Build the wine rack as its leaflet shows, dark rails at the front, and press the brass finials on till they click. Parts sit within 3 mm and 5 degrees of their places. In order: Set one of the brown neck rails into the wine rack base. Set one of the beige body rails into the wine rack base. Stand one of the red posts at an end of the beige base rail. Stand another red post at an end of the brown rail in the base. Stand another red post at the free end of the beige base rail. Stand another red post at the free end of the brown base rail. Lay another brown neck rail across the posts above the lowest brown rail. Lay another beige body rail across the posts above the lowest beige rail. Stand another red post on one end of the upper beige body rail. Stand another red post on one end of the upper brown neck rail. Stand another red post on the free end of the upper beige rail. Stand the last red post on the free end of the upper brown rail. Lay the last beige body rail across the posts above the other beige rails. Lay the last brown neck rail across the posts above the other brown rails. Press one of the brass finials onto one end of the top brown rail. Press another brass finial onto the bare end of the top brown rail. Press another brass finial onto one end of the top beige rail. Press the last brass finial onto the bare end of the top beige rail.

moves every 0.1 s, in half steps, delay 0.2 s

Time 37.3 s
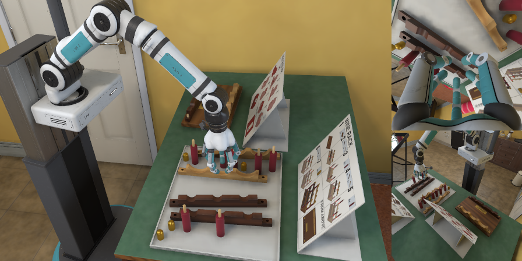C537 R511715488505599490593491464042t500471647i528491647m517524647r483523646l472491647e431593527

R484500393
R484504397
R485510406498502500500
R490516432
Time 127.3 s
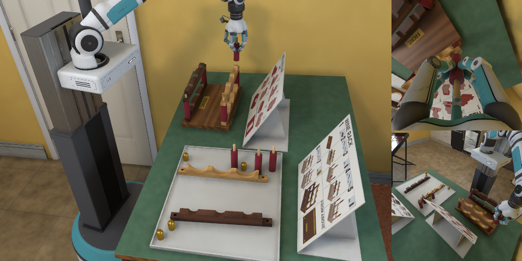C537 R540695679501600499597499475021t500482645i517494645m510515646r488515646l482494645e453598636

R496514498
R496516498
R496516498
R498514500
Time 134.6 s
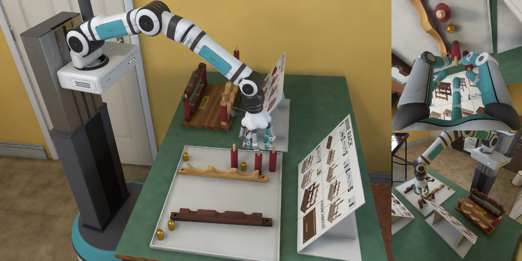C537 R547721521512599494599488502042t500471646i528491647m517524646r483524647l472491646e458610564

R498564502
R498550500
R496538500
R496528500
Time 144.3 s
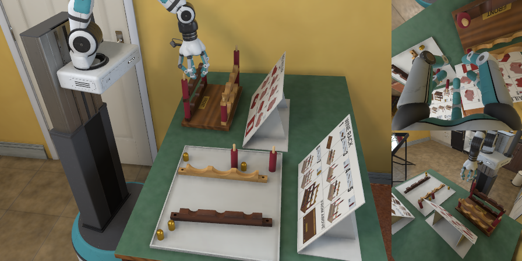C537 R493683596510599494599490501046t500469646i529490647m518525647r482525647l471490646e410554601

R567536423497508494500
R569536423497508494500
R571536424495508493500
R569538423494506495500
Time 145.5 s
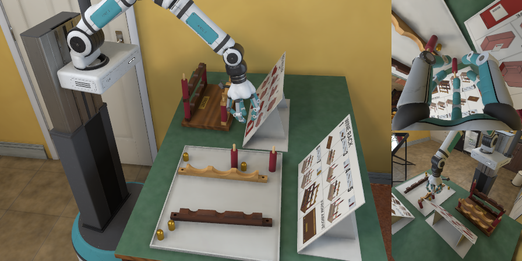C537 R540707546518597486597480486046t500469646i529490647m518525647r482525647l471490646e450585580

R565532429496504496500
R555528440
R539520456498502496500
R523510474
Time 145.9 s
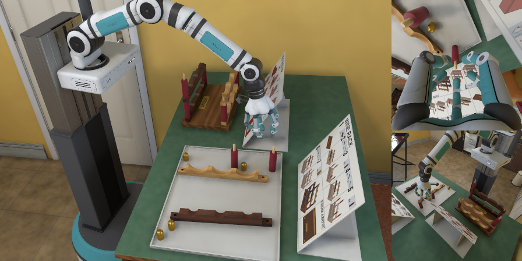C537 R555715530520597484596477483046t500469646i529490647m518525647r482525647l471490646e459605572

R507502489
hold
hold
R498512498
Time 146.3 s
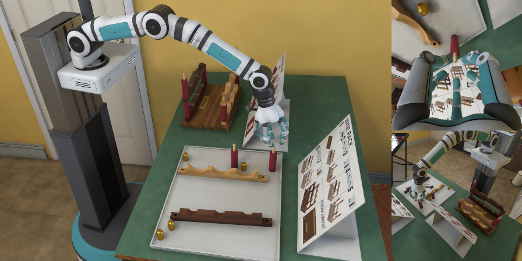C537 R562718524521596483595476483046t500469646i529490647m518525647r482525647l471490646e462615569

R498528498
R496544498500502500500
R496552500
R496556500
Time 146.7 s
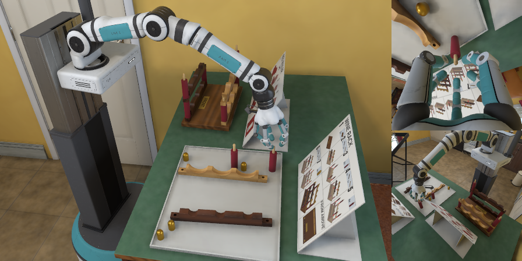C537 R562721523521596483595476483046t500469646i529490647m518525647r482525647l471490646e462617569

R498554500
R496544500
R496532500
R496524500
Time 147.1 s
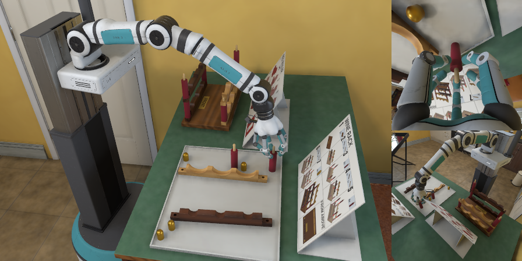C537 R562733523521596483595476482046t500469646i529490647m518525647r482525647l471490646e464626568

R498522500
hold
R496504500
hold
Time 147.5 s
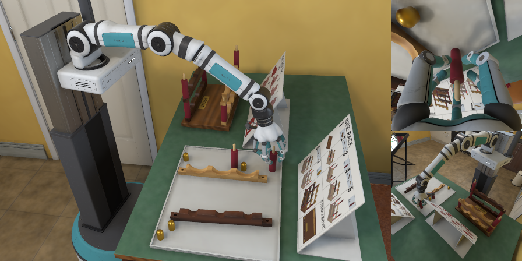C537 R562740523521596483595476482046t500469646i529490647m518525647r482525647l471490646e465631568

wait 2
Rt500501500i498501500m499499500r502498500l501501500
Rt500505500i495502500m497496500r504495500l504502500
Rt500508500i492503500m495493500r505493500l507503500
Rt500510500i490504499m494491500r506491499l510503500
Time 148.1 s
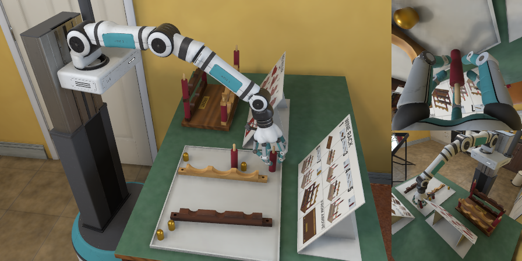C537 R562740523521596483595476482045t500470646i528490647m518525647r482524647l471491646e465632568

Rt500510500i494502499m493491499r504495499l510503500
Rt500504500i495502500m497495500r504495500l505501500
Rt500499500i499500500m499500500r500499500
Rt500513493i483506490m489484489r511484489l517505490
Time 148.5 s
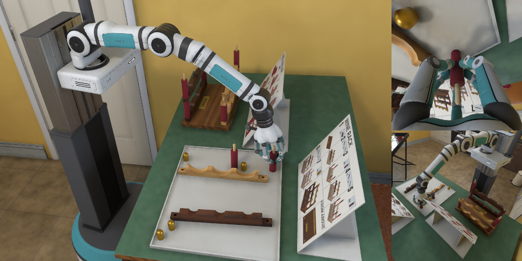C537 R562740523521596483595476482026t500480647i520493647m512517647r487518647l480494647e465632568

Rt500524485i469510477m480473476r520473476l531510477
Rt500529480i464512470m477469469r523469470l536512470
Rt500527481i465511472m478470471r522471472l535512472
Rt500528480i464511470m478469470r522470471l535512470
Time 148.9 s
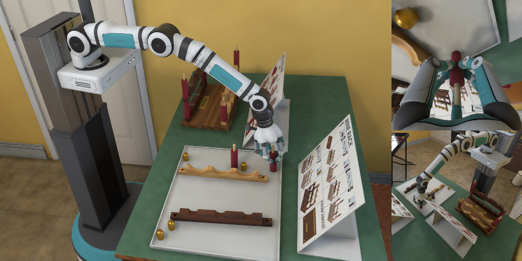C537 R562741523521596483595476482022t500481646i518494646m511515646r489515646l483494646e465632568

Rt500528480i463512469m477468469r523469470l536512469
Rt500529479i463512468m476468467r523468468l537512468
hold
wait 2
R496478500
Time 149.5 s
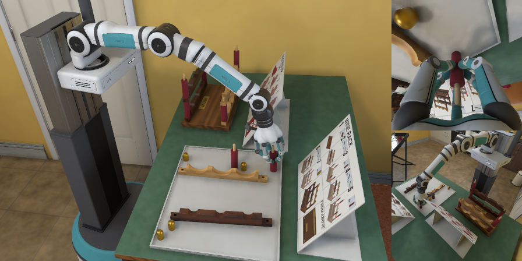C537 R562740523521596483595476482021t500482646i518494645m511515646r489515645l483494645e465632568

R496456502
R493430507
R488414515
R483404528
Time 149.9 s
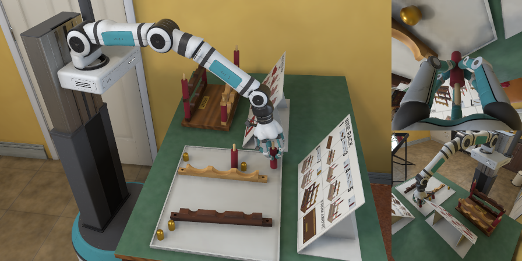C537 R561735524521596483595476482021t500482646i518494645m511515646r489515645l483494645e464628568

R473406543500498500500
R465416558502498502500
R458430572502498502500
R452448581502498504500
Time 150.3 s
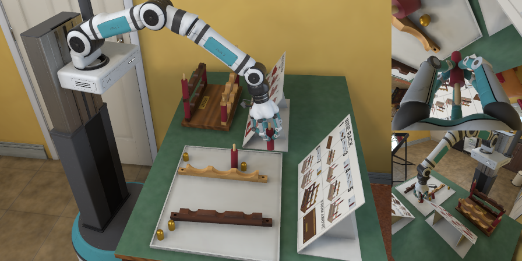C537 R557715531522596483595475483021t500482646i518494645m511515646r489515645l483494645e460608572

R450462587502496504500
R450472589504496504500
R447476591
R445478592504498504500
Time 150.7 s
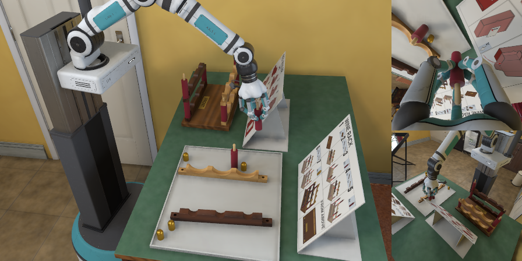C537 R548705549520597484596477485021t500482646i518494645m511515646r489515645l483494645e453590581

R445478592504496504500
R447478591504496504500i462511467m477467467
R447480591504496504500
R447480591
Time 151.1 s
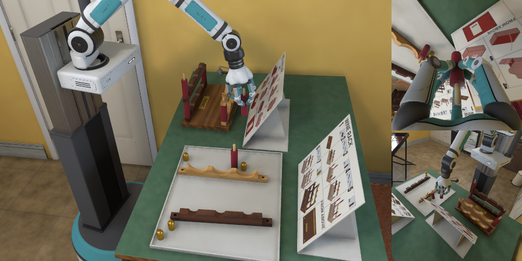C537 R536701569518597486597480486021t500482646i518494645m511515646r489515645l483494645e446578590

R447478591502496502500
R450478587502496502500
R452480581
R463486562502498502500
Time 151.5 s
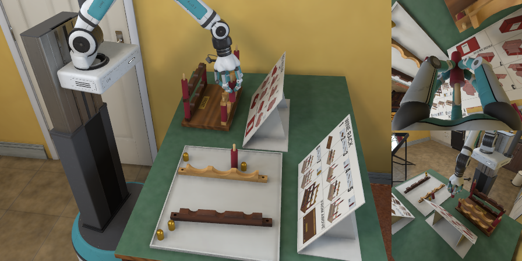C537 R526696589517598488598482489021t500482646i518494645m511515646r489515645l483494645e438570598

R473490541
R486494519
R493496505502500500500
hold
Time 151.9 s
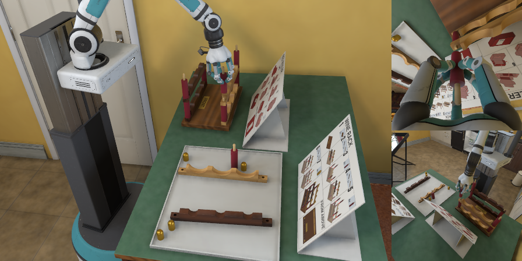C537 R519694602516598488598483490021t500482646i518494645m511515646r489515645l483494645e432565604

R498498498
hold
R498506498502500500500
R498514496
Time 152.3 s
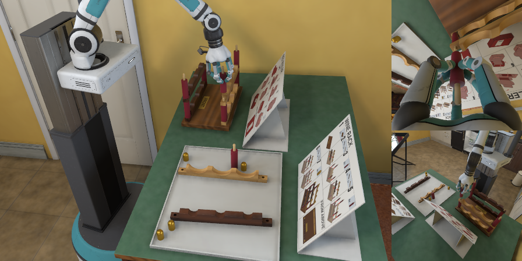C537 R519694602516598489598483490021t500482646i518494645m511515646r489515645l483494645e432565604

R498520496502500502500
R496522498
R496520500
R496518500
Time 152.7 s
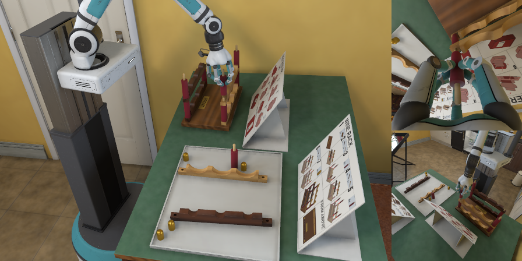C537 R519698601515598490598484489021t500482646i518494645m511515646r489515645l483494645e434567604

R498516500500500498500
R498514500
R496512500
R496512498
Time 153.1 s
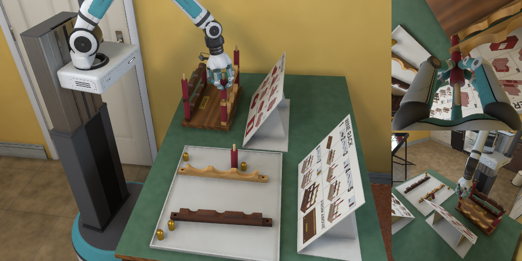C537 R519702602515598490598484489021t500482646i518494645m511515646r489515645l483494645e437568604

R498512498
R498510500
R496504500
R496500500
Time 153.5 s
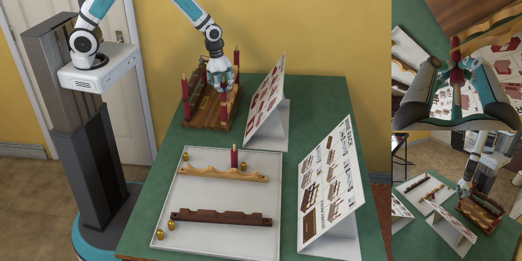C537 R519705601515598490598484489021t500482646i518494645m511515646r489515645l483494645e438570604

hold
hold
Rt500528480i463512469m477469469r522469471l536511470
Rt500515492i480506488m488483488r512483489l520506488
Rt500499500i499500500m500499500r500499500l501500500
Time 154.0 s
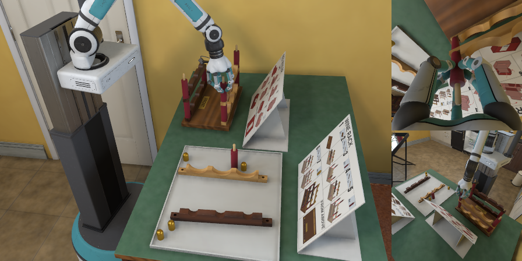C537 R519705602515598490598484489021t500482646i518494645m511515646r489515645l483495645e439570604

Ri500499500m501500500r500501500l499500500
Ri500500499
Rt500500499i500500499m500500499r500500499l500500499
Rt500499499i501500499m500501499r500500499l500500499
Rt500495500i505499500m503504500r497504500l495498500
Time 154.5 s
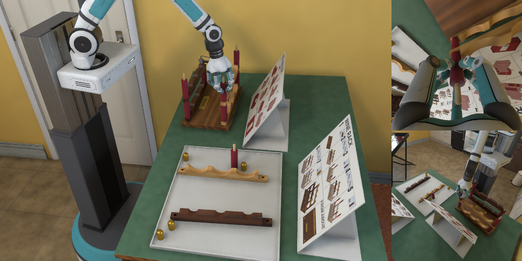C537 R519705602515598490598484489026t500479646i520493646m513517646r488517646l480494646e439570604

Rt500490500i510497500m506509500r494508500l490497500
Rt500491501i509497501l490497501
Rt500495501i505498501m503505501r496505501l494498501
hold
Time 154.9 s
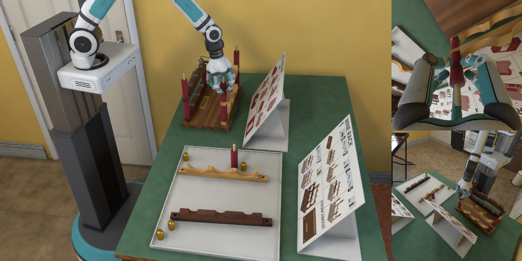C537 R519706602515598490598484489039t500472646i526492646m516522646r484522646l474492646e439570604

hold
hold
R498480498t500502500i499500500m499498500r501499500l502500500
R498456498t500504498i495502498m497495498r503496498l505501498
R496426498t500501500i499500500m499499500r501499500l501500500
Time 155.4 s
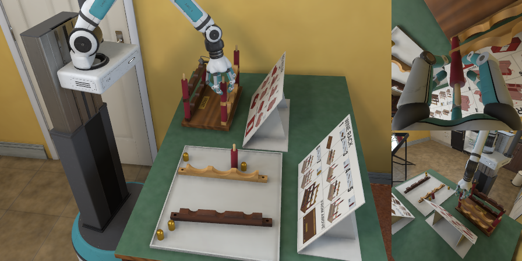C537 R519705602515598490598484489046t500469647i529490647m518525647r482525647l471491647e439570604

R497408494
R499406472i501500501l499500501
R502424446500502502500
R505470420
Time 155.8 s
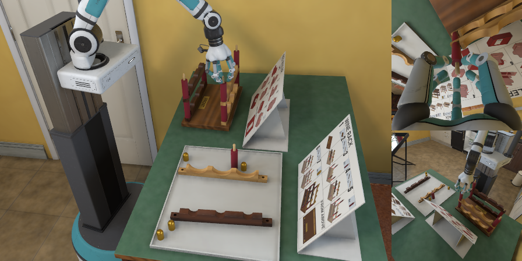C537 R519689600516598490598483489042t500471647i528491646m517523647r483524646l472491646e431564603

R507516402500504504500
R506542398500504504500
R505550400500504502500
R505550402498504502500
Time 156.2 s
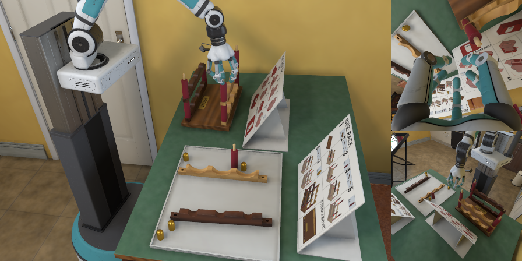C537 R520686583513599490598486487043t500470647i528491647m517524647r483524647l472491647e429563598

R503550402498504502500
R505552402500506502500
R505552400500506502500
R505552400498504502500
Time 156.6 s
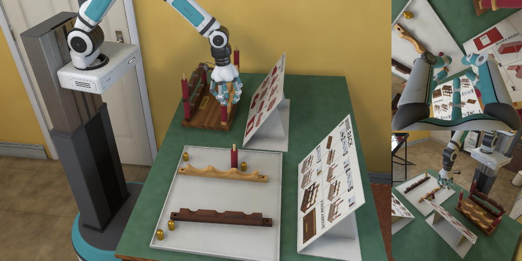C537 R522697561511599490598488484043t500470647i528491647m517524647r483524647l472491647e437570588

R505550404498504502500
R504554410
R503554418498502502500
R501548442
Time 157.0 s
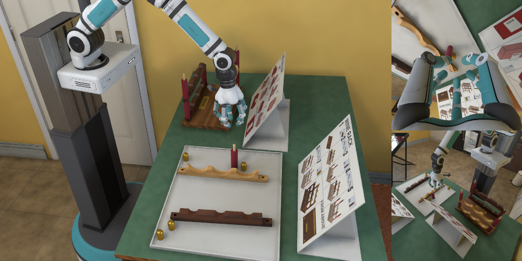C537 R524709540508599489598490481043t500470647i528491647m517524647r483524647l472491647e445580577

R499538470
R499520490
hold
R498498500
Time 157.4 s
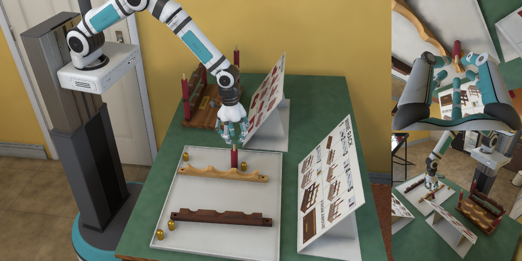C537 R524719530507599489598491480043t500470647i528491647m517524647r483524647l472491647e449590570

hold
R498500500
R498514502500502500500
R498534502
R498554502
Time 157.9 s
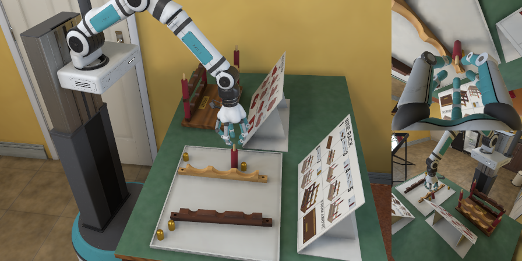C537 R525719530507599488598490480043t500470647i528491647m517524647r483524647l472491647e450590570

R498564500
R496562500
R496550500500500498500
R498538500
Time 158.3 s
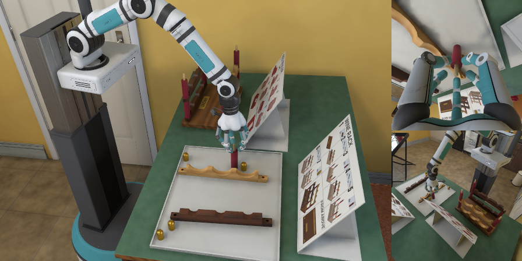C537 R525730530507599488597491480043t500470647i528491647m517524647r483524647l472491647e454597568

R496528500
R496514500
hold
R498498500
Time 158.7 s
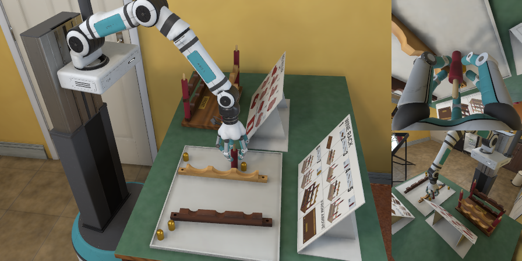C537 R525740530508599488597490480043t500470647i528491647m517524647r483524647l472491647e456603567

hold
Rt500502500i498500500m499498500r501498500l502501500
Rt500506500i495501500m497495500r503496500l505502500
Rt500509500i492503500m495493500r505493500l508503500
Rt500510500i490503500m494491500r506491500l510503500
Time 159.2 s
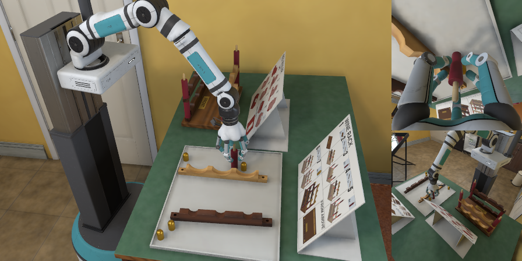C537 R525740530508599488597490480041t500472647i527491647m517523647r483523647l473491647e456603567

Rt500505500i495502500m496495500r503495500l505502500
Rt500505500i495502500m497496500r503495500l505502500
Rt500513493i484505491m489485490r511485490l517505490
Rt500523485i470510478m481474477r519474477l531510477
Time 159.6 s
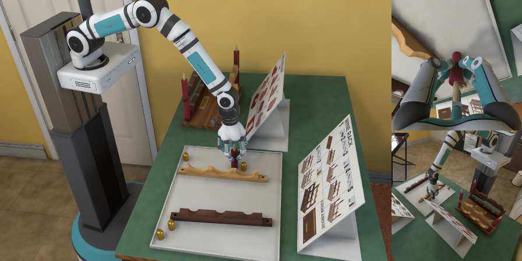C537 R525740530508599488597490480025t500480647i519494647m512516648r487517648l480494648e456603567

R498496500t500523484i469510476m480473475r520473475l532510475
R498480500t500517490i478507485m485480484r514480485l523507485
R498458500t500513493i482506489m488484488r511484489l518506489
R498430502t500514492i481506488m487484487r511484488l519506488
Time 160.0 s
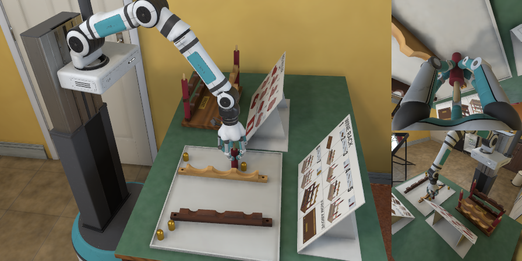C537 R525740530508599488597490480021t500482646i517494646m511515647r489515646l482494646e456603567

R496410504m487483487r512483488
R495396509t500516490i479507486m486482485r513482486l521507486
R494394517m485481485r514481486l522507486
R495394530t500519489i475508483m483478482r516478483l525508483
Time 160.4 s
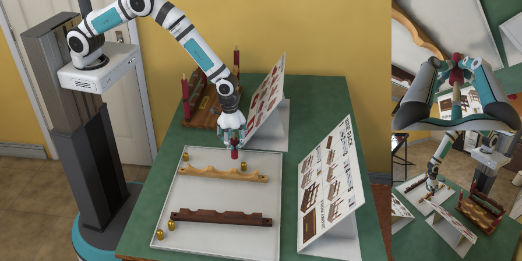C537 R524724531508599488597490480022t500481646i518494646m511515647r489516646l482494646e452594569

R492398537t500523486i471510478m480474477r518474478l530510478
R491402547t500524484i468510475m479472474r520472475l532510475
R487408557
R486416569
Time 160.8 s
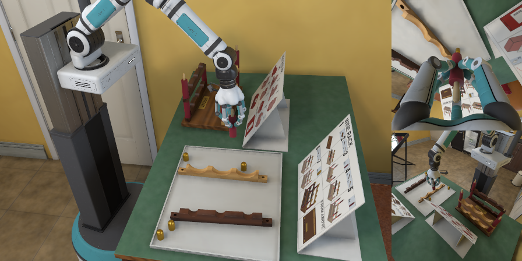C537 R523702538508599488597490480021t500482646i517494646m511515646r489515646l482494646e444580575

R485426577502500502500t500524484l532510475
R484436583
R482442589
R481452594t500522485i470510477m480474476r519474477l530509477
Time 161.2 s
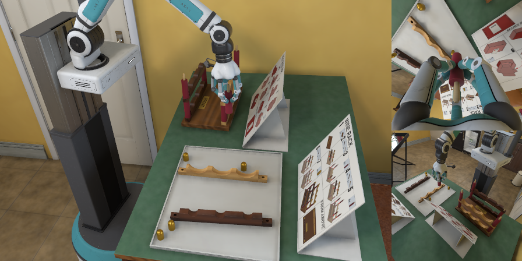C537 R521685553508599488597490480021t500482646i517494646m511515646r489515646l482494646e435569584

R481460598t500523485i469510476m479473475r519473476l532510476
R480468600t500525484i468510475m479471473r520471474l533510475
R480470602502498500500t500523485i470510477m480473475r519473476l531510477
R478474602t500525483i467510474m478471472r521471473l533511474
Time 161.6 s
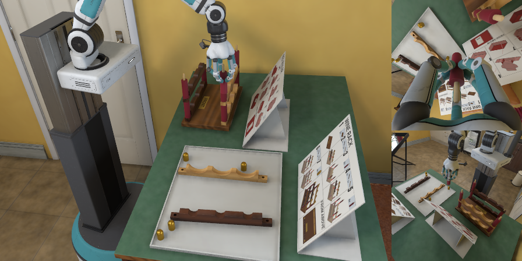C537 R517675574507599488597490480021t500482646i517495646m511515646r489516646l482494646e426562594

R478474602502500502500
R480474602504500502500
R480474602
R480474600
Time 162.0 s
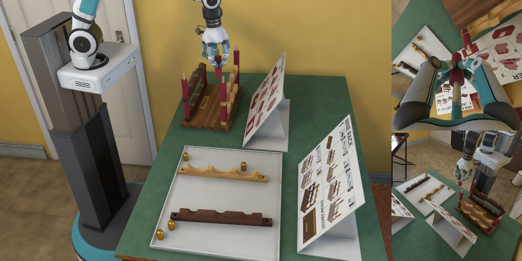C537 R513670597507599489598491480021t500482646i517494646m511515646r489516646l482495646e420559601

R480474602t500523486i470510478m480473476r519473477l531509478
R480474602t500522486i471509478m480474477r518474478l529509479
R480474602i470510477m480473475r519473476l531509477
R480474602502498500500t500518489i476508484m483479482r515478483l524507484
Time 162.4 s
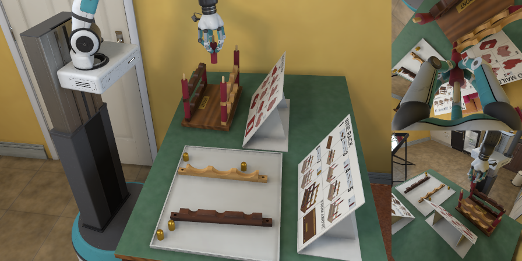C537 R510665620507599490598491480021t500482646i517494646m511515646r489516646l482494646e416557607

R478474602t500520488i473509481m482476479r517476480l527508481
R480476602t500518489i476508484m484479482r515479483l524508484
R480480602502500502500
R480486604t500519488i474508482m483477481r516477482l526508482
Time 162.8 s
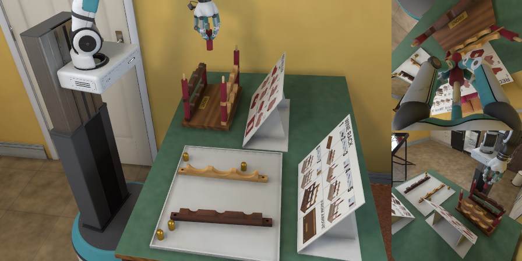C537 R506659642507599490598492481021t500482646i517494646m511515646r489515646l482494646e415557613

R480494604504500500500t500518490i476507484m483478483r515478483l525508484
R478508604t500518489m483478482
R478522600t500520488i474508482m482477481r516477481l527508482
R481542592
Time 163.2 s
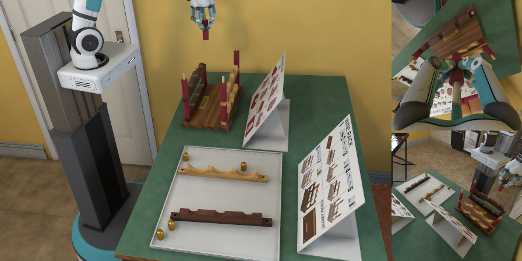C537 R502658665506599491598493481022t500482646i517494646m511515646r489515646l482494646e416559620

R485560581t500518489i476508483m483478482r515478483l525508483
R487578563t500521487i473509480m482476479r517476480l528509480
R489590545t500523485i470509477m480473476r519474477l531510477
R493596527t500525483i467510474m478471472r521471473l533511474
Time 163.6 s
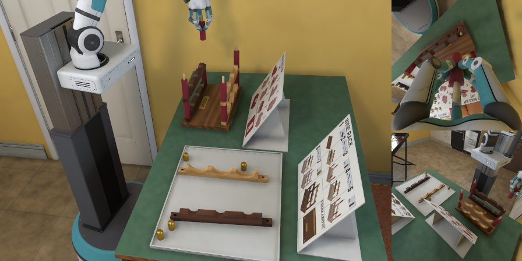C537 R499666683506599491598493481021t500482646i517494646m511515646r489515646l482494646e421564631

R496592514
R497572506
R496548502
R496522498
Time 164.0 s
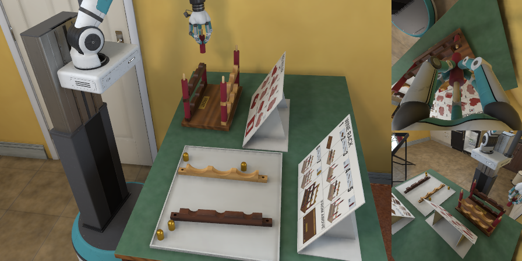C537 R498689691505599491598493481021t500482646i517494646m511515646r489515646l482494646e427572639

Rt500520487i473508480m482476479r517476480l528509480
Rt500518489i476507484m484478482r515478483l525508484
hold
Ri475508483m483478482l525508483
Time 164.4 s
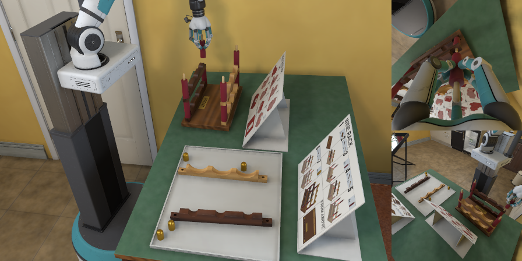C537 R498693691506599492598493481021t500482646i517494646m511515646r489515646l482494646e429574641

R494506497
R492514497502500498500
R494520497
R498520498
R498522498
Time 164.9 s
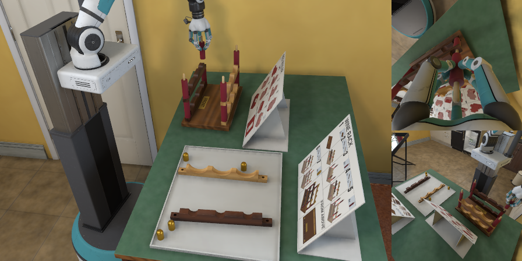C537 R497696690506600493598492481021t500482646i517494646m511515646r489515646l482494646e429575641

R498520498
R498516498
R498512498
R498512500
